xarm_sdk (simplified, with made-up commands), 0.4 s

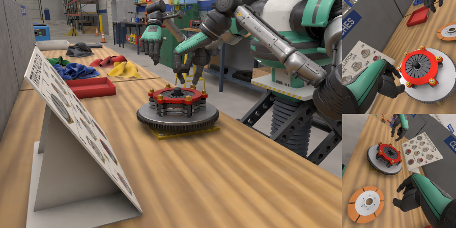R 423 -273 165, 0 0 -100, 49 87 0, 10, tips 15 29 125, 15 64 126, 6 44 75, -10 40 66, -22 39 59. L 449 82 164, 0 0 -100, -78 62 0, 10, tips 15 -29 124, 15 -64 125, 6 -44 74, -10 -40 66, -21 -39 59. Base. Camera 796 820 342, -35 -88 -32, -93 37 -1
right.set_servo_cartesian([422.6, -272.9, 165.5, 179.9, -0.1, 150.4])
right.set_gripper_position(84)
right.move_thumb(15.2, 29.5, 124.6)
right.move_index(15.2, 64.4, 125.7)
right.move_middle(6.1, 43.6, 74.6)
right.move_ring(-10.0, 40.4, 66.1)
right.move_little(-21.7, 39.5, 59.4)
left.set_servo_cartesian([449.4, 81.8, 164.0, -179.8, -0.1, -128.4])
left.set_gripper_position(84)
left.move_thumb(14.8, -29.4, 124.0)
left.move_index(15.5, -64.0, 125.5)
left.move_middle(6.4, -43.8, 74.4)
left.move_ring(-10.0, -39.9, 66.0)
left.move_little(-21.4, -39.1, 59.4)
base.move(0.0, 0.0, 0.0)

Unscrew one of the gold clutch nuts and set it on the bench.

right.set_servo_cartesian([423.0, -272.3, 165.5, 179.9, -0.2, 150.4])
right.set_gripper_position(85)
right.move_thumb(15.0, 29.6, 124.8)
right.move_index(14.9, 64.3, 125.7)
right.move_middle(6.0, 43.5, 75.0)
right.move_ring(-10.1, 39.8, 66.5)
right.move_little(-21.4, 39.0, 60.1)
left.set_servo_cartesian([450.6, 83.3, 156.7, -180.0, -0.4, -170.2])
left.move_thumb(14.8, -29.2, 124.0)
left.move_index(15.4, -64.0, 125.5)
left.move_middle(6.3, -43.7, 73.9)
left.move_ring(-10.0, -39.9, 65.6)
left.move_little(-21.1, -39.1, 59.4)
base.move(0.1, 0.2, 0.0)
